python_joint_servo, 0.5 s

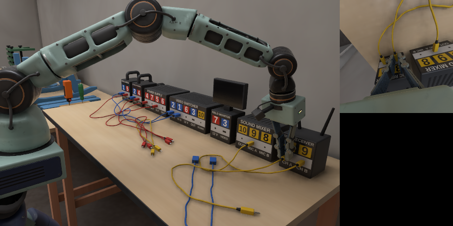R joints 26 59 -22 56 34 57 -51, 647 -381 65, 29 0 -96, 1 100 0, 11. Torso joints 315. Base. Camera -71 -751 415, 59 75 -30, 79 -61 0
arm.servo_j([0.445, 1.023, -0.383, 0.978, 0.601, 0.996, -0.886])
arm.gripper.move(0.011)
torso.move(0.315)
base.move(0.000, 0.000, 0.000)

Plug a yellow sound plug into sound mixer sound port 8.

arm.servo_j([0.446, 1.019, -0.383, 0.983, 0.601, 0.996, -0.888])
arm.gripper.move(0.034)
